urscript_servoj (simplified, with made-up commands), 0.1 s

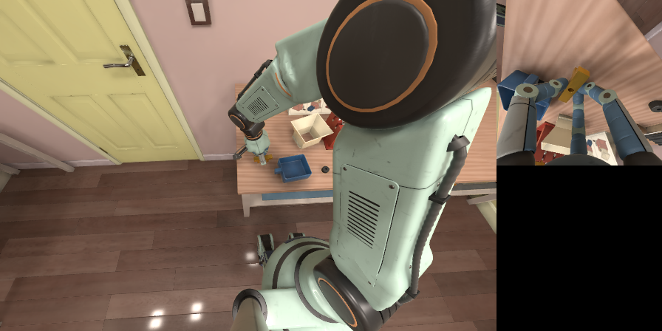R joints -27 21 117 -26 43 39, 377 135 46, 4 -24 -97, 99 14 0, 10, tips 0 -28 146, 6 1 147, -5 1 147. Torso joints 271. Base. Camera 36 207 620, 46 -2 -89, -5 -100 0
servoj([-0.4722, 0.3603, 2.0356, -0.4490, 0.7522, 0.6832])
rq_move(237)
set_thumb([0.000, -0.028, 0.146])
set_index([0.006, 0.001, 0.147])
set_middle([-0.005, 0.001, 0.147])
set_torso([0.271])
set_base([0.000, 0.000, 0.0000])

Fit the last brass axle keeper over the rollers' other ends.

servoj([-0.3920, 0.2664, 2.0440, -0.3899, 0.7142, 0.4372])
rq_move(233)
set_thumb([0.000, -0.019, 0.143])
set_index([-0.009, -0.005, 0.138])
set_middle([0.010, -0.005, 0.138])
set_base([0.000, 0.000, -0.0001])
